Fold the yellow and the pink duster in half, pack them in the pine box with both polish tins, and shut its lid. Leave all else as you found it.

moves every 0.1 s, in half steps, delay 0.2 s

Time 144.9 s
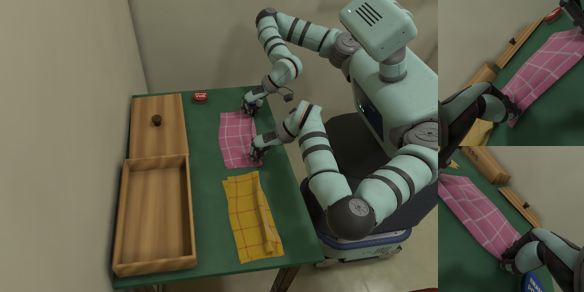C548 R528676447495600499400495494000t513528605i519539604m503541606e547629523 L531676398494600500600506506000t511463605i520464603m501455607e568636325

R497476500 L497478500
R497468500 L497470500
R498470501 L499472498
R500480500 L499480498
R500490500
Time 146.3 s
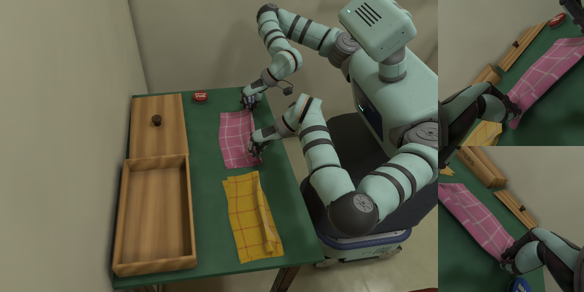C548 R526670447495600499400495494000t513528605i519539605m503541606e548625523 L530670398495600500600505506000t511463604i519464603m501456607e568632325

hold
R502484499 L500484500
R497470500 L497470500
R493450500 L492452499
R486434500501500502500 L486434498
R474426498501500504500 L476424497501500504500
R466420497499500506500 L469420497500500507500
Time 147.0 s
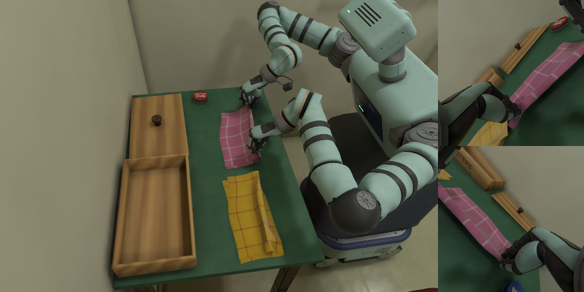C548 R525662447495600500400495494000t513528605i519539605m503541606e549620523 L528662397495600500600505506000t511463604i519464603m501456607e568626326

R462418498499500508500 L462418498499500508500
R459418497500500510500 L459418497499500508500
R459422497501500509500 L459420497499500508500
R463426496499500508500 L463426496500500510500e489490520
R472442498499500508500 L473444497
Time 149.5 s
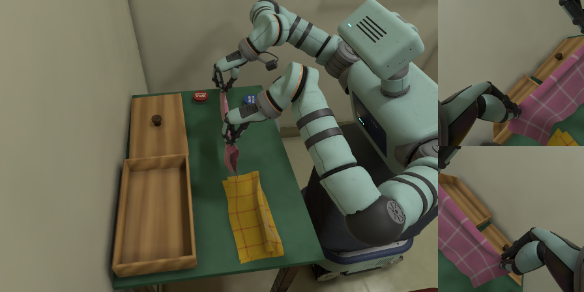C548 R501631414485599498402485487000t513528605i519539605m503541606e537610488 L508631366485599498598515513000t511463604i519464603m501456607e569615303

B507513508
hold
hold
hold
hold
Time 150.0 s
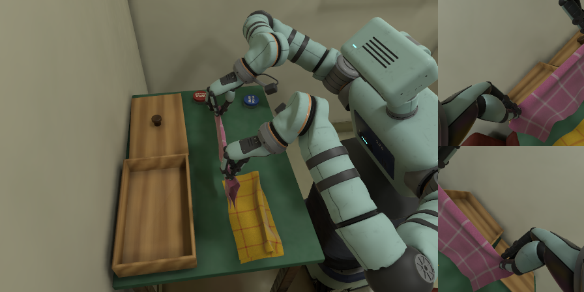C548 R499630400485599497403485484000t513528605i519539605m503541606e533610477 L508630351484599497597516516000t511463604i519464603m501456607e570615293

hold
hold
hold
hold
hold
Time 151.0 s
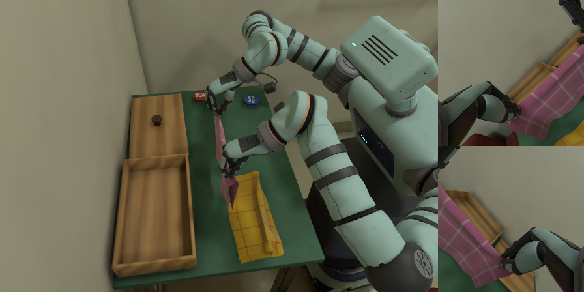C548 R497630398484599497403484484000t513528605i519539605m503541606e532611474 L506630349484599498597516516000t511463604i519464603m501456607e569617293

R436494447498502511500 L429496445498502511500
R433494447498502511500 L428496443498502511500
R433496450499502513500 L428496446498502511500
R437500452498502514500 L432498448496502512500
R454512462496502512500 L450510460496502512500
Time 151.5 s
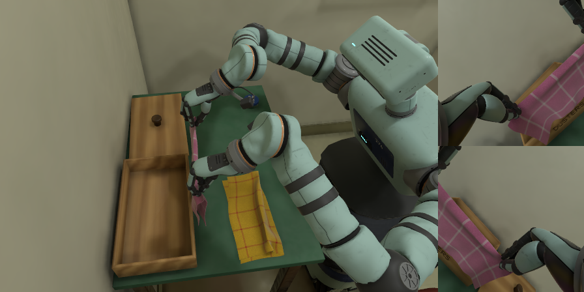C548 R480630385477597497404477486000t513528605i519539605m503541606e527615458 L487630336477597497596523514000t511463604i519464603m501456607e567625293

R473524475498502511500 L472526474498502511500
R492538489498500511500 L491538487500500510500
R507548500499500508500 L508548497500500507500
R515554504499500506500 L515552504499500506500
R515552504 L514552502
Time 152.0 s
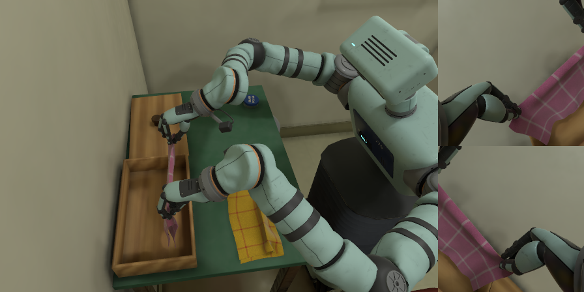C548 R470637377468595496406468488000t513528605i519539604m503541606e525622453 L476637328469595496594532512000t511463604i519464603m501456607e568633290

R504550502500500503500 L503550500498500501500
R487548499 L489546498
R472546498 L472544498
R461542496 L461544496501500502500
R453540496 L455542495
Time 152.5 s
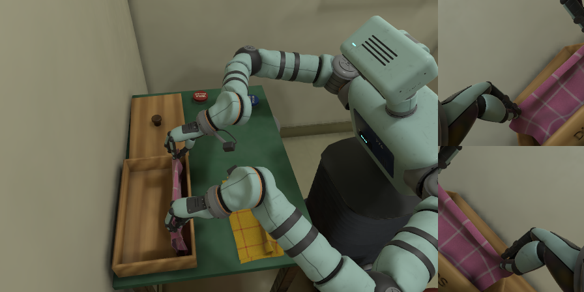C548 R470652377466594496407466488000t513528605i519539604m503541606e524630454 L476652328467594496593534512000t511462604i519464603m501456607e569641289

R452540495 L454540493
R453540496 L454540493
R455542495e500520473 L454540493
R455540495 L455540495
R458534496 L459536494
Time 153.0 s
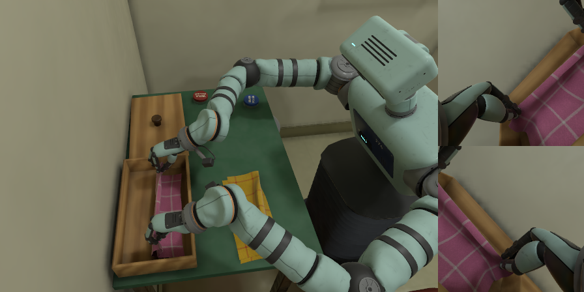C548 R456664375466594496407466488000t513528605i519539604m503541606e523636449 L462664326466594496593534512000t511462604i519464603m501456607e564646297

R469526497 L470526496
R480516499 L482516498
R491506501 L493506500
hold
hold
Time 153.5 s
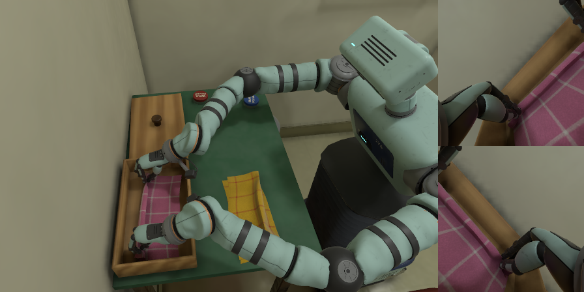C548 R447673374466594496407466488000t513528605i519539605m503541606e523640444 L453673325466594496593534512000t511462604i519464603m501456607e560648304

hold
Lt502503499m501496500
hold
Lm501496500
Lt502505500m501496500
Lt502507501m501496500
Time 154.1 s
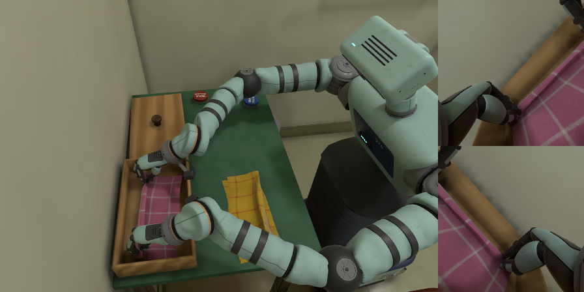C548 R447673374466594496407466488000t513528605i519539604m503541606e523640444 L453673325466594496593534512000t510465604i519465603m502453607e560648304

Lt501507501m501496500
Lt502506501i499502499m501496500
Lt502504500m501496499
Lm500496499
Lm500496500
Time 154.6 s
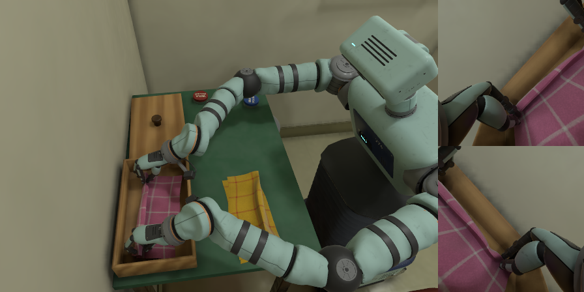C548 R447673374466594496407466488000t513528605i519539605m503541606e523640444 L453673325466594496593534512002t508473604i517469601m503447607e560648304

Lm500496499
Lm500496499
Lm500496499
Lm500495500
Lm500495500
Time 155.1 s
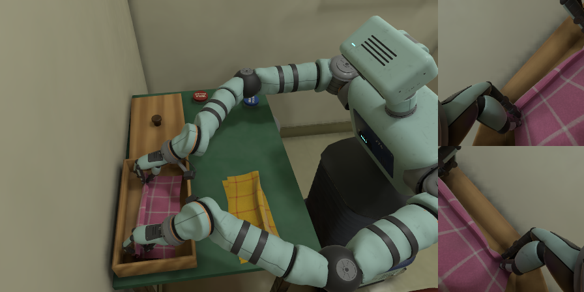C548 R447673374466594496407466488000t513528605i519539604m503541606e523640444 L453673325466594496593534512007t509475604i517469601m504442606e560648304

L502494503m500495500
Lm500495500
Lm500495500
Lm500496500
hold
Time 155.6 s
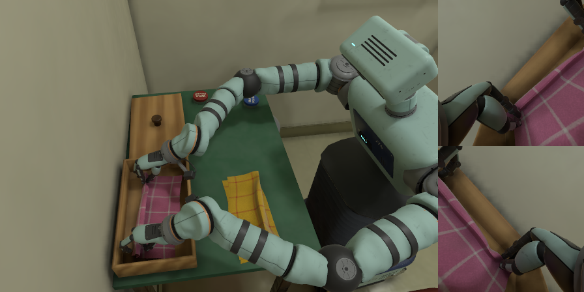C548 R447673374466594496407466488000t513528605i519539605m503541606e523640444 L453673326466594496593534512011t509475604i517469601m504434606e560648304

Rt498496499m501504500
hold
Rm501504500
Rm501504500
Rm500504500
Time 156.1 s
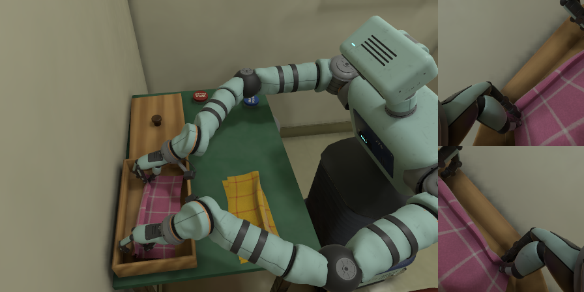C548 R447673374466594496407466488003t511522605i517533602m503544606e523640444 L453673326466594496593534512013t509475604i517469601m504430606e560648304

Rm500504500
Rm500504500
Rm500504500
Rm500504499
Rm500504499
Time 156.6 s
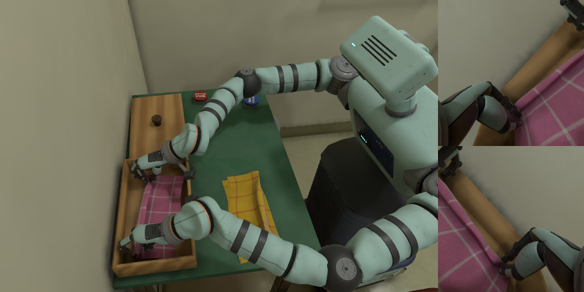C548 R447673374466594496407466488007t510521605i517532601m504550606e523640444 L453673326466594496593534512013t509475604i517469601m504430606e560648304

Rm500504499
Rm500504500
Rm500505500
R504494502t503503500i500520504m500501501 L506494501t503505501i501482505m500510500
R506488501t504497500i500539502m500505501 L506488501t503509501i502468505m500506500
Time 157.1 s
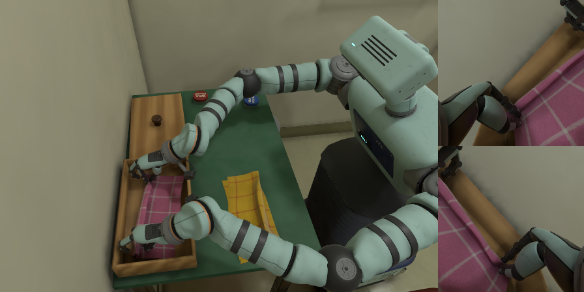C548 R447673374466594496407466488010t510521605i517532601m504556605e523640444 L453673326466594496593534512013t509475604i517469601m504430606e560648304

R506478501t503493499i499541499m500506500 L506478501499500498500i501471503
R508468501500500497500t501493500i499520500 L508468501t501506500i500481500
R514458502i500502501 L514460502500500497500i499492499
R520452503500500497500t499498500i501494502 L521452502502500496500e499474496
R526448506501500494500 L528446505501500494500
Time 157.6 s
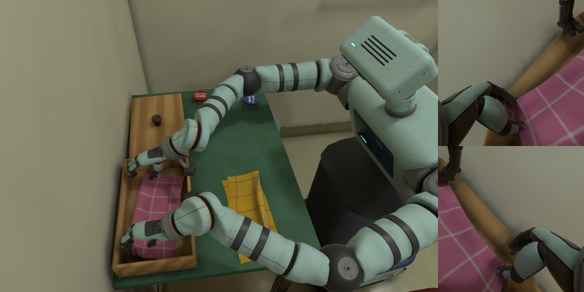C548 R448668374467594496406467488037t513516604i517569604m504563605e523638444 L454668326467594496594533512034t512484605i519439606m504437606e560646304

R533444506500500493500 L533444506500500493500
R532452504501500494500 L532452504501500494500
R524466503501500494500 L524466503501500494500
R514480502 L514480502
R507490503 L507490503
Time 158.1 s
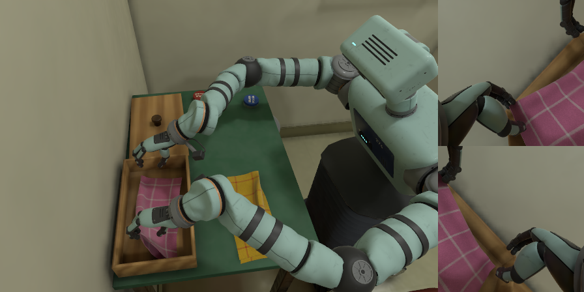C548 R456655375472596496405472488036t513515604i518564605m504563605e523631447 L462655326472596496595528512035t512485605i518437606m504436606e562639300

hold
hold
hold
hold
hold
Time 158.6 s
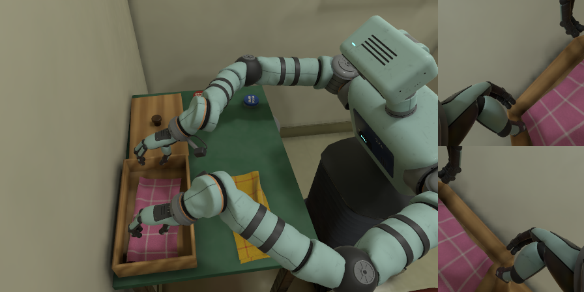C548 R456654375473596496405472488036t513515604i518564605m504563605e524630447 L462654327473596496595527512035t512485605i518437606m504436606e562638300

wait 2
R520496503502500499500e500494503 L518496502
R539496504500498497500 L538496502500500497500
R566496503501498494500 L564496504503498493500
R588496504501498492500 L584496505501496492500
R600496503502496489500 L596496504501498492500e537494452
R603498503502496489500 L599498506502498489500
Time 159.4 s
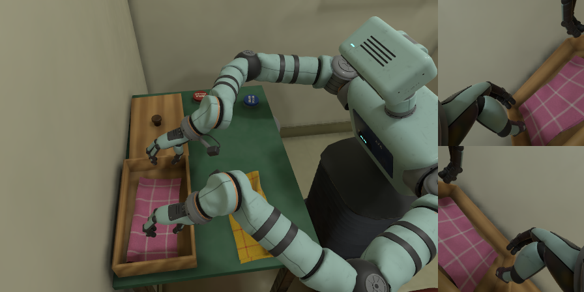C548 R467654376475597497404475487036t513515604i518564605m504564605e523629451 L472654327475597497596525513035t512485605i518437606m504436606e565639294

R601498505502498489500 L598500507502496489500
R598500504504498488500 L597502505502496489500
R596506504504498488500 L598506504501498487500
R593510503502498489500 L599510506502498486500
R588514504502496489500 L599514506504496488500
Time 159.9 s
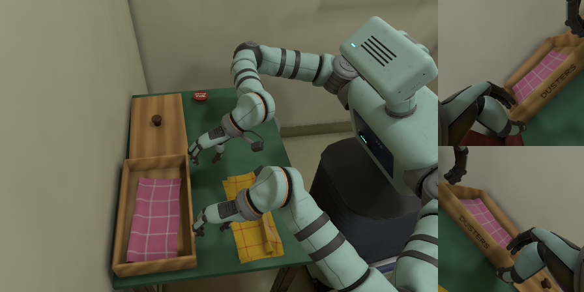C548 R494655377484599497403483484036t513515604i518564605m504564605e524625457 L499655328483598497597518516035t512485605i518437606m504436606e577637281

R584516505502496489500 L601516507502496489500
R583518503502498489500 L598518507501498487500
R580522502503498490500 L592522506502498489500
R570530502 L578532504501498492500
R556536502501500494500 L561536503
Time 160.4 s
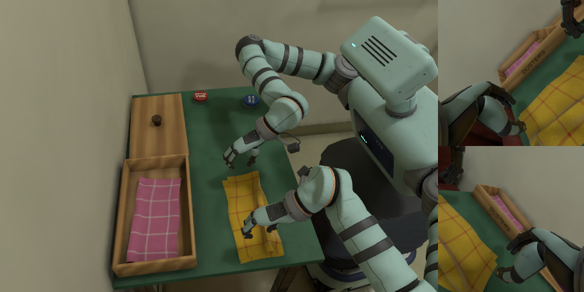C548 R520661377493600499402493481036t513515604i518564605m504564605e526618455 L529661329492600499598508519035t512485605i518437606m504436606e593631270

R538530502 L541530503
R524520503 L524520503500500497500
R512508504 L512510504
hold
hold
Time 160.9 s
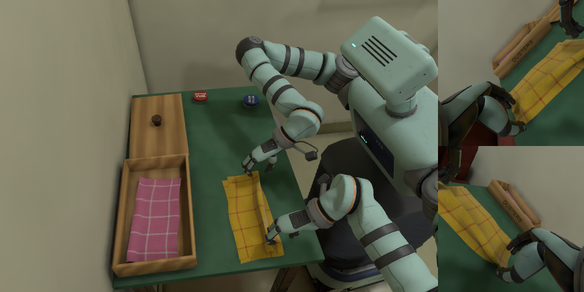C548 R529669378495600499402495481036t513515604i518564605m504564605e525618452 L539669330494600499598506520035t512485605i518437606m504436606e598631268

hold
R503498500
L501496502
L500496503
hold
hold
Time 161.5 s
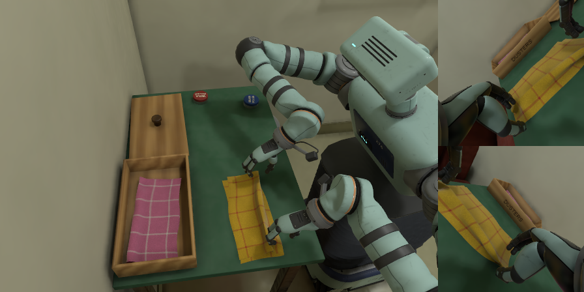C548 R529669378495600499402495480036t513515604i518564605m504564605e525618451 L539669330495600499598505519035t512485605i518437606m504436606e598631268

hold
R515498494500502500500 L502500499500502500500
R528504485500504500500 L502504499500504500500
R538512478500506500500 L503508498500506500500
R540518477500506500500 L503514498500506500500
R523524484 L502520499
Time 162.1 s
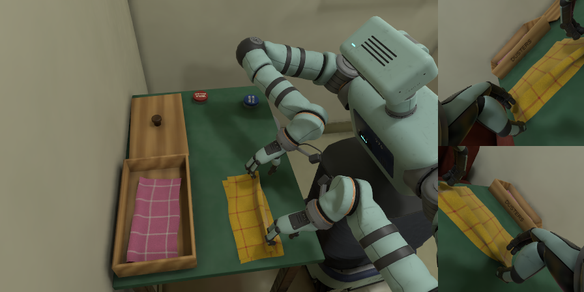C548 R533670375495600499402495483036t513515604i518564605m504564605e526616445 L538670329495600499598505517035t512485605i518437606m504436606e599633267

R501526494 L503522500
R486518500 L501518502
R478508501 L500512503
R483504500 L501508502
R490502500 L501504502
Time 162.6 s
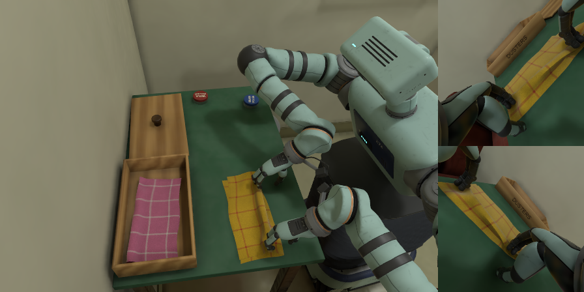C548 R535676372495600500401495485036t513515604i518563605m504563605e526618440 L538675329495600500599505515035t512485605i518437606m504436606e600635267

R496500501 L502502503
hold
Rt500502500 L501500502
Lt501501500
Rt500503500i500498500m500498500 Lt501496500i500504500m500503500
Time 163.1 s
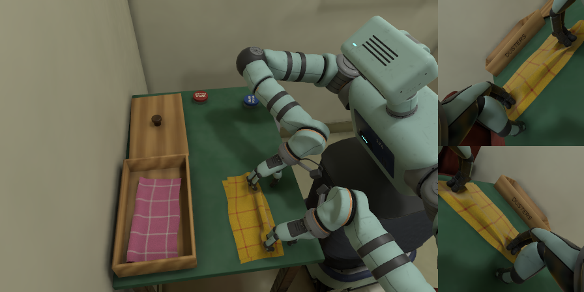C548 R532677372495600499401495485037t512514604i518563605m504563605e525621442 L539677329495600500599505515035t512484605i518437606m504436606e600636267

Rt500505500i500496500m500496500 Lt501494500i500506500m500506500
Ri500495500 Lt501495500i500506500
Ri500496500m500496500 Lt500494500i500506500m500506500
Rt500505500i500496500m500496500 Lt500494500i500506500m500506500
Rt500506500i500496500m500496500 Li500506500m500506500
Ri500496500m500496500 Lt500493499i500506499m500506499
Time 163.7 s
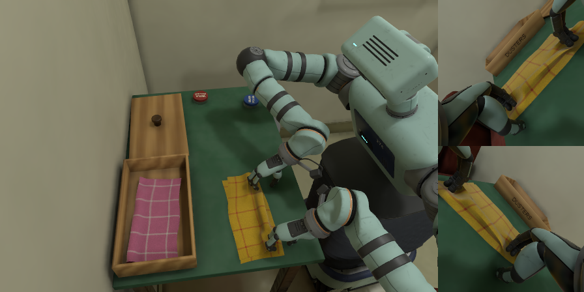C548 R532677372495600499401495484032t512515605i518559605m504559605e525621442 L539677329495600500599505515028t512483605i518444606m504441606e600636267

Rt500507499i500496500m500496500 Lt500492499i500507499m500506499
Rt500508499i500496500m500496500 Li500506500m500506500
Ri500495500m500496500 Lt500494500i500505500m500505500
Ri500495500m500496500 Lt500495500i500506500m500506500
Rt500505500i500495500m500496500 Lt500495500i500506499m500506499
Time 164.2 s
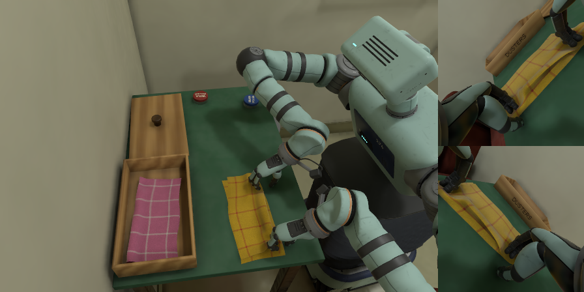C548 R532677372495600499401495485022t512519604i518553605m504553605e525621442 L538677329495600500599505515012t512475604i518452606m504449606e600636267

Ri500494499m500496500 L504500502t500495500i500507499m500501499
Rt500504500i500493499m500495500 L504500502t500494500i499503499
R504500502500500500500t500504500i500498499m500495500 Lt501493499i499502499
Rt500504500m500495500 Lt501494499
Rt500504501m500495500 Lt501492497i499508497m500502499
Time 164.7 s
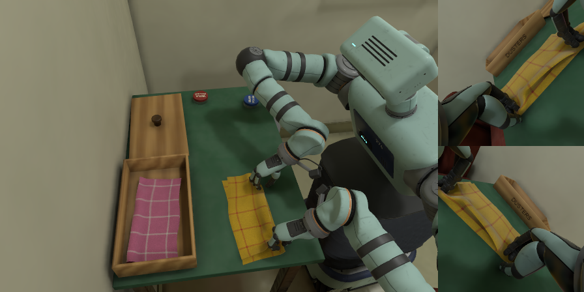C548 R532677372495600499401495485010t512526604i518549606m504548605e525621442 L538677329495600500599505515005t512471605i518455606m504452605e600636267

Rt500504500m500499499 Lt502487495i499512496m500504498
Rt500505500 Lt502483494i499515495m500506498
Rt500506500i500501500
Rt500505500 L501498502
Rt500505500m499500500 Lt502484494i496512495m500504499
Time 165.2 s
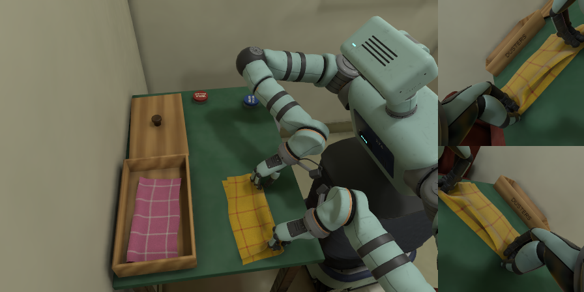C548 R532677372495600499401494485004t513532605i518549605m504547605e525621442 L538677329495600500599505515000t512467604i520457606m504454604e600636267

Rt500506499i500501500 L501500502t502483494
Lt502483494
R502502503i500498500m500499500 Li499513495
Rt501507497i499494499m501497499
Rt502511495i499491497m501495498
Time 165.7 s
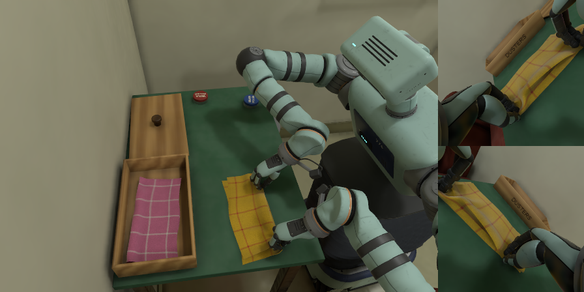C548 R532677372495600499401495485000t513539604i518550605m503547605e525621442 L538677329495600500599505515000t511467605i517457606m503455605e600636267

Rt502512494i499491496 Lm500505498
Rm500495498
R503500500 Lt502482493
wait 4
R502494503 L500492500
R500486503 L500484500
R498474501 L498474501
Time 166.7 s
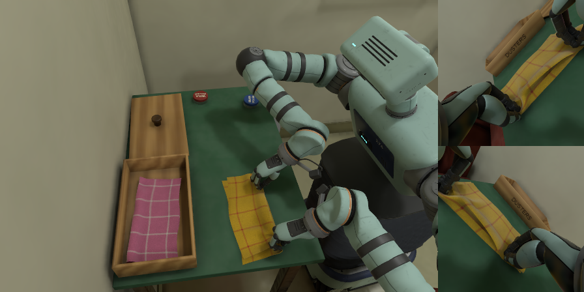C548 R532677372495600499401495485000t513542602i517549605m503545604e525620442 L538677329495600500599505515000t513468605i520458606m503455605e600636267

R498466501 L496466501
R498468501 L497470502
R498478501 L498480501
hold
L501494502i498505498
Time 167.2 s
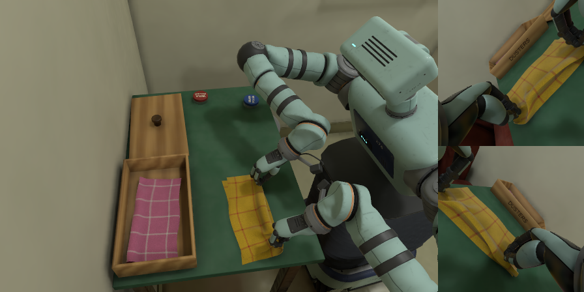C548 R531670372495600499401495485000t513542602i517548604m503544604e526616443 L537670329495600500599505515000t511462603i519463604m503457604e599633267

hold
Lt504488495
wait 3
R500498503
hold
hold
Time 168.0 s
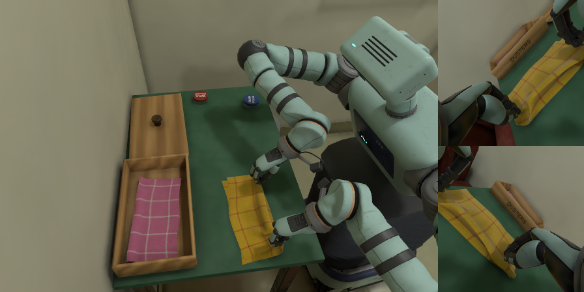C548 R531670372495600499401495485000t513542602i517548604m503544604e526616443 L537670328495600500599505515000t510462603i518462604m503457604e599633267

hold
R491498504500502500500t501508497i500492498m500498499 L490498502499502498500t504490496i499505497m501502499
R477500506500502497500t501499500i500496499m500501500 L473500504t503498499i500498500m500499500
R463504509500502497500t500490502i500500501m500504501 L457506506500504497500t503507501i501489502m500495501
R451510510500504497500t500487502i500502501m500505501 L446510506500504497500t503510502i501489501m500494501
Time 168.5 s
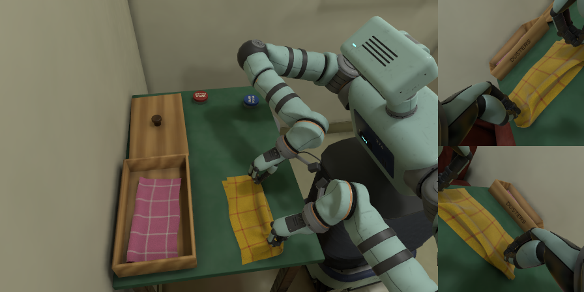C548 R528670372496600500401496485000t513541603i518548605m503545604e526617445 L534670329496600499599504515000t510462603i518460605m503456604e597634268

R455518509500504497500 L452518505500502497500i500493501
R470526506i500502500 L467524501i499497500
R485522503 L484520502t500502500
R496514501 L497512502
L501506502
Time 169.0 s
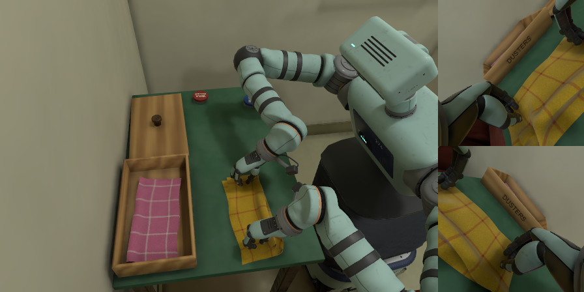C548 R518676374498600500401498488008t512529605i518550605m503550605e524624449 L523676329498600500599502513008t513471605i518450606m503450605e590640271

R503502500499500498500
hold
R501500502t501500500
hold
hold
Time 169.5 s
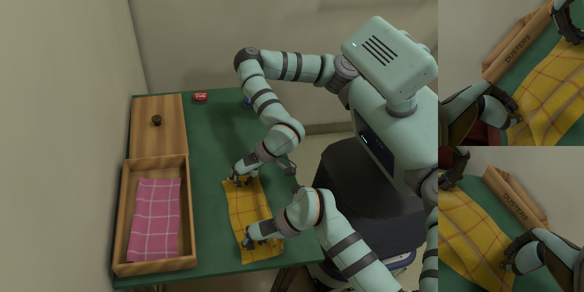C548 R518677374499600500401499488009t512529605i518550605m503550605e524625449 L523677329498600500599502513009t513471604i518450606m503450605e590640271

R501500502 L500498500
R496500501t502500500 L496500501
R490498500 L488500501
R480498499t502500499 L479500498i500499500
R472500498 L472500498
R469500497t500501499 L469500497i500498500m500499500
R470498496 L469500497
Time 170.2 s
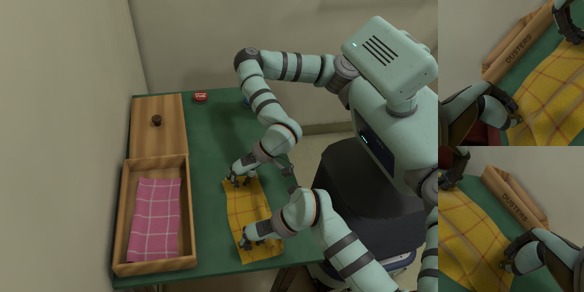C548 R515677373499600500401499488009t514528604i518550605m503550605e524627450 L520677329498600500599502513009t513472605i518451605m503451605e588641272

R476498497t499500500i500499500 L476500497t500498500
R484500499t500505499i500496499m500498500 L484498499
Rt500511497i500493498m500496499 L493500500t500496499
R498498501t501513496i499493497m500496498 Li500501500
Rt500508497i499496498m500498499 Lt500496499
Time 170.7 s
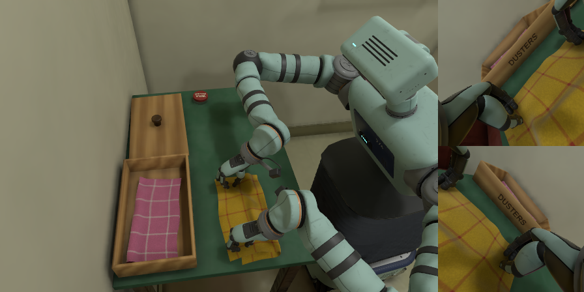C548 R508677372499600500401499488007t513528604i518547605m503548605e524628450 L514677328499600500599501513012t512474605i518449605m503450605e586642274

Rt500501500i500499500 Lt500496499
Rt500492503i501506502m500505502 Li500499500m500499500
R503492500500500503500t500487503i501512502m500511502 L501494502t500503500i500493500m500494500
R503486500t500483502i500520501m500516501 L501488502500502503500t500511500i500488500m500488500
R509476506500500503500t500480500i500521500m500517500 L508476501499502506500t501519500i500484500m500484500
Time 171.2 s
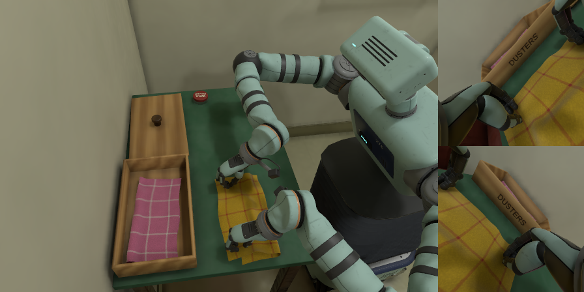C548 R508677372498600500401498488001t513533603i518546604m503547604e524628450 L514677328498600500599502513010t512472604i518449605m503449605e586642274

R521466509499500506500t500486500i500513500m500513500 L520464501499500506500t501515500
R535464512 L537462501t500508500
R551470513 L552470505
R561480513 L561482506500500500500
R562490512 L563490507
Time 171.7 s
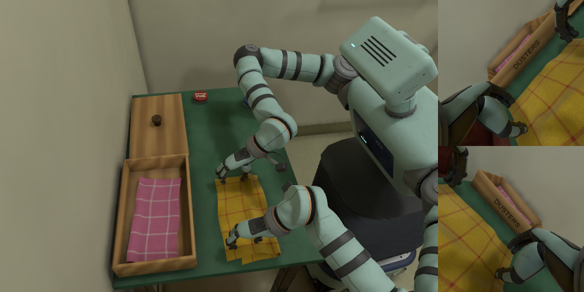C548 R513670374495600499401495488043t513512605i518568605m503567605e525621451 L519670328495600500599505512043t513489605i518433605m503433605e590637271

R553496509 L553496506
R538498505 L538498505
R522498504 L522498504
R510498503
L502496503
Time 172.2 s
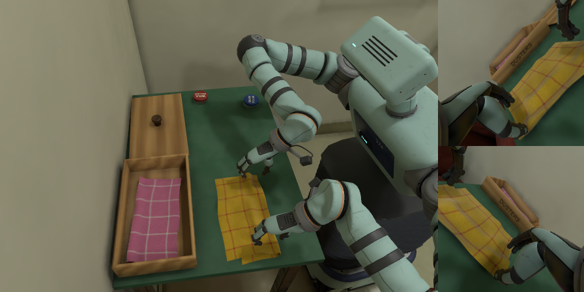C548 R527668376495600499401495488044t513511605i518568605m503568605e526615449 L532668329494600500599506512044t513489605i518432605m503432605e597634268

hold
hold
R503502500 L502502503
R502510499500498500500 L504512502500498500500
R502522499 L505524504
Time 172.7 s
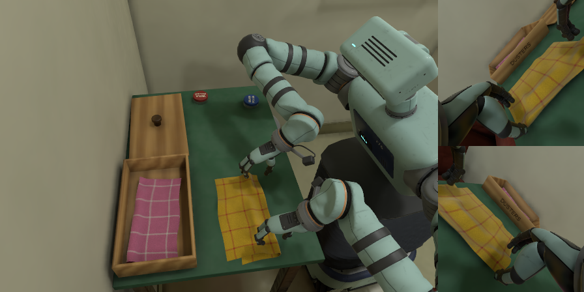C548 R527669376495600499401495488044t513511605i518568605m503568605e526615448 L533669329495600500599505512044t513489605i518432605m503432605e597634268

R502532499 L505532504500498500500
R503532500500498500500 L502530503
R501522502 L502520503
R501510502 L502510503
hold
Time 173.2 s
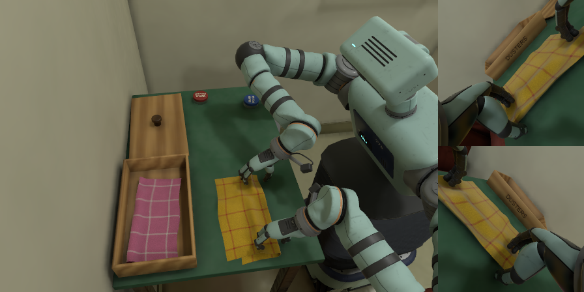C548 R527677376495600500401495486044t513511605i518568605m503568605e525620447 L534677329495600500599505514044t513489605i518432605m503432605e597638268

hold
Rt500499500
Rt500501500i500499500m500499500 Lt501499500i500501500
Rt500505500i500495500m500495500 Lt501495500i500505500m500505500
hold
Ri500495500m500495500 Li500505500m500505500
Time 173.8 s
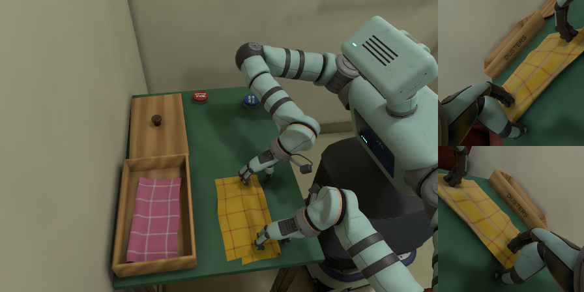C548 R527677376496600500401496486042t513512604i518567605m503566605e525621448 L534677330495600500599505513042t512488605i518434605m503433605e597638268

Rt500505500i500495500m500495500 Lt500495500i500505500m500505500
Ri500494500m500495500 Li500505500m500505500
Rt500501500i500494500m500495500 Lt500499500i500505500m500505500
Ri500494500m500495500 Li500505500m500505500
Ri500494500m500495500 L500500500i500505500m500505500
